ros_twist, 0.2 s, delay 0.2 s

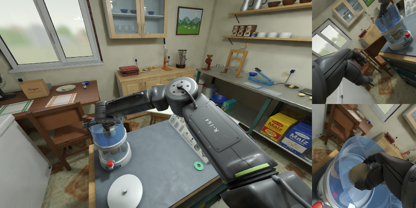R 631 -9 233, -1 0 -100, 100 -4 -1, 49, tips 12 9 104, 20 71 105, 5 71 105, -8 33 51, -18 33 47. L 460 350 261, 28 -12 -95, -87 39 -31, 40, tips 12 -13 104, 20 -66 105, 5 -65 105, -9 -33 56, -18 -32 50. Base. Head -26 32. Camera 134 -37 668, 76 -37 -53, -44 -90 0

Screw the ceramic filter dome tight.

right_twist: {linear: {x: 0.000, y: 0.000, z: 0.000}, angular: {x: 0.01, y: -0.02, z: -0.72}}
right_gripper: {position: 0.034}
right_thumb: {thumb_x: 0.002, thumb_y: 0.005, thumb_z: 0.000}
right_index: {index_x: -0.001, index_y: 0.006, index_z: 0.003}
right_middle: {middle_x: 0.000, middle_y: 0.000, middle_z: 0.000}
right_ring: {ring_x: 0.000, ring_y: 0.000, ring_z: -0.007}
right_little: {little_x: -0.001, little_y: 0.001, little_z: -0.005}
left_twist: {linear: {x: 0.000, y: 0.000, z: 0.000}, angular: {x: 0.00, y: 0.00, z: 0.00}}
left_gripper: {position: 0.040}
left_thumb: {thumb_x: 0.000, thumb_y: 0.000, thumb_z: 0.000}
left_index: {index_x: 0.000, index_y: 0.000, index_z: 0.000}
left_middle: {middle_x: 0.000, middle_y: 0.000, middle_z: 0.000}
left_ring: {ring_x: 0.000, ring_y: 0.000, ring_z: 0.000}
left_little: {little_x: 0.000, little_y: 0.000, little_z: 0.000}
cmd_vel: {linear: {x: 0.000, y: 0.000}, angular: {z: 0.00}}
head: {pan: 0.00, tilt: 0.00}
